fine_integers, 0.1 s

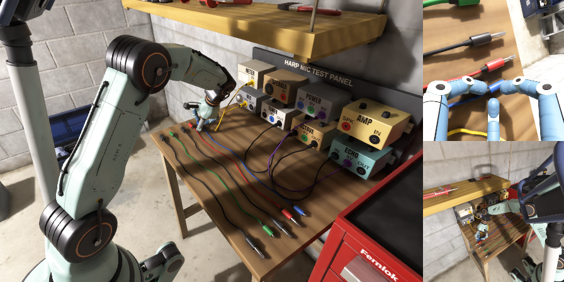R 473 310 13, -13 50 -86, 74 63 25, 22, tips 0 -19 133, 16 10 133, -17 10 133. Base. Camera 96 -428 535, 40 70 -60, 84 -53 -6
47263,30975,1340,-10761,-25328,-6003,2204,0,-1895,13300,1636,953,13273,-1657,963,13253,0,0,0

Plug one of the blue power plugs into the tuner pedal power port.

47286,30982,695,-11131,-25216,-6068,2207,0,-1888,13218,1612,983,13294,-1620,990,13282,2,1,1
